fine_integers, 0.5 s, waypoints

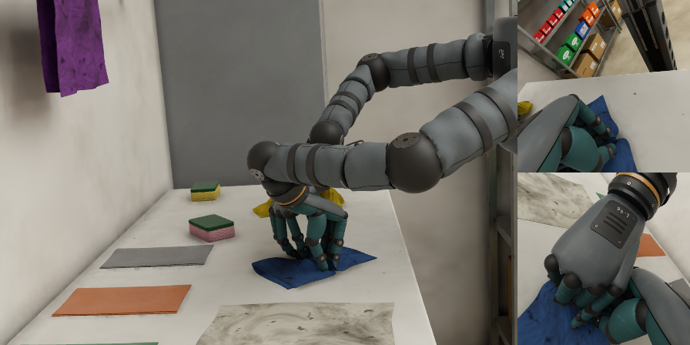R 465 18 15, -6 6 -100, 71 70 0, 0, tips 16 34 124, 22 50 126, 3 48 125, -12 47 122, -28 49 109. L 417 75 16, -1 -1 -100, 71 70 -2, 0, tips 17 -31 123, 21 -47 124, 4 -46 125, -12 -46 121, -28 -88 110. Camera 380 1201 401, 13 -97 -19, -99 -11 -8
46502,1821,1547,-11781,-28219,-534,0,1614,3447,12353,2196,5005,12561,301,4824,12452,-1239,4673,12169,-2778,4881,10930,41690,7529,1599,-12124,-28909,223,44,1653,-3106,12323,2109,-4671,12446,423,-4629,12465,-1244,-4573,12102,-2786,-8793,10963

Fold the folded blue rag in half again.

46434,1701,2007,-11756,-28131,-421,0,2103,7617,10121,1727,2386,11141,511,3674,11882,-1241,4719,12093,-2688,4928,10931,41693,7640,2308,-12059,-28866,66,0,2047,-7180,10215,1739,-2344,11122,489,-3510,11845,-1136,-4143,11872,-2715,-8812,10960
